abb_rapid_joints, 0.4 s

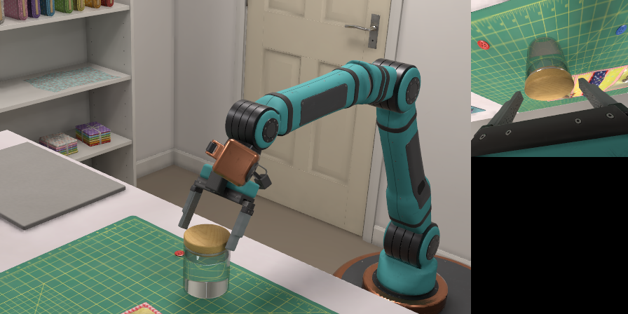R joints -45 21 70 0 56 0, 716 655 125, 38 38 -84, -71 70 0, 110. Camera 782 1844 783, -9 -92 -39, -100 8 4
MoveAbsJ [-45.0,20.7,70.0,0.0,56.3,-0.2], vmax, fine, tool0;
g_MoveTo 110.0;

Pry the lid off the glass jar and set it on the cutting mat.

MoveAbsJ [-44.9,20.6,70.3,0.4,55.7,-0.3], vmax, fine, tool0;
g_MoveTo 70.0;
